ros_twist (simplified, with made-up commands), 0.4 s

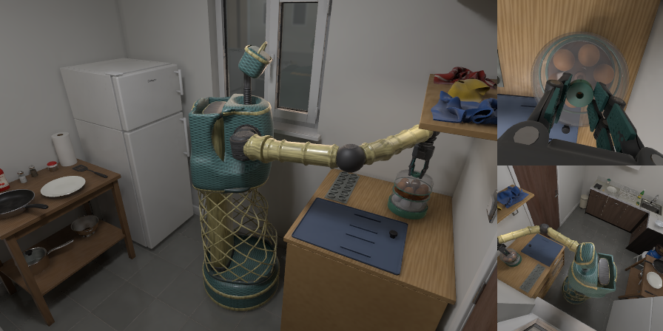R 934 -139 229, 0 0 -100, 86 -52 0, 37. Base. Camera 320 -1563 956, -15 87 -47, 99 17 0

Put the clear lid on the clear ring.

twist: {linear: {x: -0.001, y: 0.001, z: -0.067}, angular: {x: 0.00, y: 0.00, z: 0.00}}
gripper: {position: 0.031}
cmd_vel: {linear: {x: 0.000, y: 0.000}, angular: {z: 0.000}}
